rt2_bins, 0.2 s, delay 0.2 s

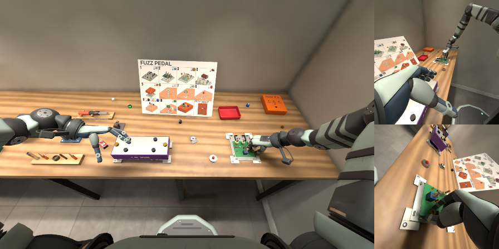R 455 -316 32, 1 0 -100, 50 87 0, 8, tips 14 26 105, 13 55 106, 6 38 59, -8 35 52. L 354 239 225, -56 -51 -66, -67 75 -1, 81, tips 13 10 103, 18 -89 104, 3 -89 105, -11 -90 102. Base. Head 0 52. Camera 130 0 644, 62 0 -78, 0 -100 0

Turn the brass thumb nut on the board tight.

0 128 128 128 128 128 128 248 124 132 128 132 124 128 128 128 128 128 128 128 128 128 128 128 128 128 0 128 128 128 128 128 128 128 128 128 128 128 128 128 128 128 128 128
